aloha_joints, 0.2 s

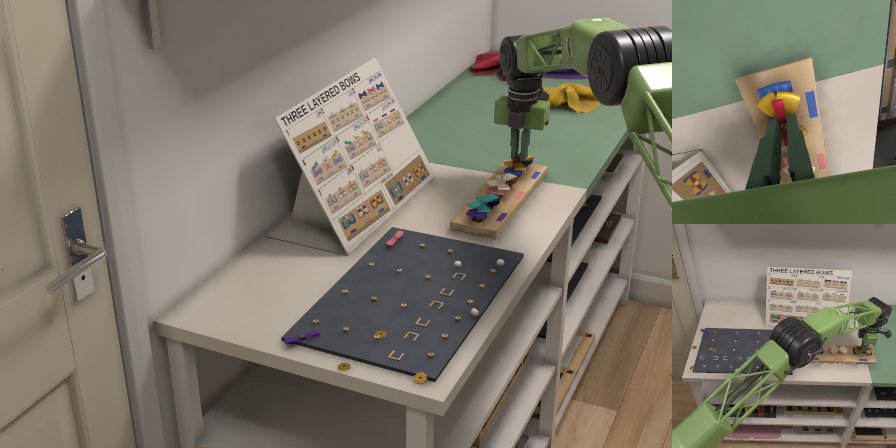R joints 24 61 49 0 70 40, 1041 -442 53, 1 0 -100, -90 -43 -1, 10. Torso joints 533. Base. Camera -325 1056 910, 72 -52 -45, -60 -80 -3
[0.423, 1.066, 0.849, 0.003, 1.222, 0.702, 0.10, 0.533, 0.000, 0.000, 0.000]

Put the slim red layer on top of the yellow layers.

[0.424, 1.065, 0.849, 0.003, 1.223, 0.702, 0.19, 0.533, 0.000, 0.000, 0.000]
